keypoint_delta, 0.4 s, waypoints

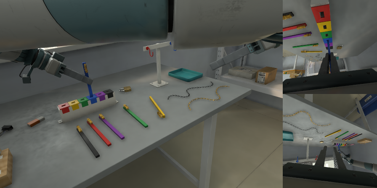R 241 189 589, -81 50 31, -47 -22 -86, 26. L -236 232 662, 64 64 43, -56 -1 83, 7. Camera 369, -4 42 90, 100 9 0

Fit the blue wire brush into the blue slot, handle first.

R500500500 L500512500504501495497501507
